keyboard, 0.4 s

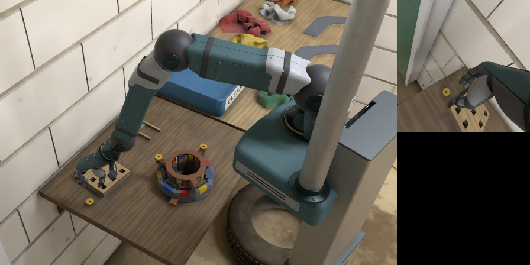R -284 1117 937, 1 100 0, -98 1 19, 34, tips 15 23 124, 24 71 125, 7 71 125. Base. Camera 1214, 3 68 73, 100 -5 0

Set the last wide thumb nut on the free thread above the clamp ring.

> a12 f44 s6 q1 x1
